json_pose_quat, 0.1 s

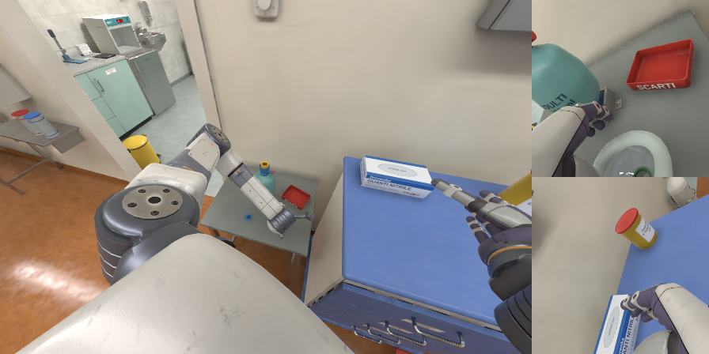R 499 -47 1275, 64 75 -19, 68 -66 -33, 96, tips 15 -12 123, 21 106 124, 4 106 125, -13 107 122, -28 104 102. L 414 295 817, -1 -2 -100, -63 -78 2, 96, tips 14 31 112, 21 -122 114, 4 -120 117, -13 -118 114, -28 -115 94. Base. Head 46 48. Camera 104 57 1530, 46 49 -74, 72 -69 0
{"right": {"position": [0.499, -0.047, 1.275], "rotation": [0.361, -0.744, -0.200, -0.525], "gripper": 0.096, "thumb": [0.015, -0.012, 0.123], "index": [0.021, 0.106, 0.124], "middle": [0.004, 0.106, 0.125], "ring": [-0.013, 0.107, 0.122], "little": [-0.028, 0.104, 0.102]}, "left": {"position": [0.414, 0.295, 0.817], "rotation": [0.011, 0.942, -0.335, 0.000], "gripper": 0.096, "thumb": [0.014, 0.031, 0.112], "index": [0.021, -0.122, 0.114], "middle": [0.004, -0.120, 0.117], "ring": [-0.013, -0.118, 0.114], "little": [-0.028, -0.115, 0.094]}, "base": [0.000, 0.000, 0.000], "head": [0.810, 0.832]}

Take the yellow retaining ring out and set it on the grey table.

{"left": {"position": [0.414, 0.295, 0.842], "rotation": [0.009, 0.938, -0.347, -0.007], "thumb": [0.015, 0.027, 0.113], "middle": [0.004, -0.120, 0.116], "ring": [-0.013, -0.121, 0.112], "little": [-0.029, -0.118, 0.091]}, "head": [0.807, 0.830]}
